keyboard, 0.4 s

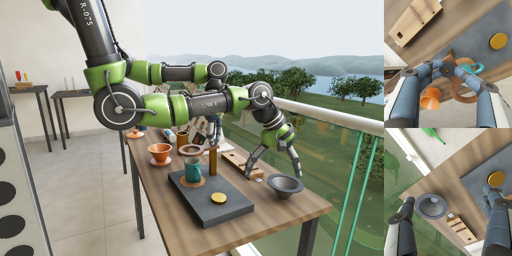R 234 333 586, -1 100 1, -99 -1 11, 126, tips 0 -75 146, 12 74 146, -12 74 146. L 74 297 762, 4 99 10, -32 11 -94, 21, tips 0 20 144, 12 -17 146, -12 -19 146. Base. Camera 471, 0 31 95, 100 1 0

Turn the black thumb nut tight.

L> r1 z3 thumb 0 25 11 index 0 -21 8 middle 0 -21 8
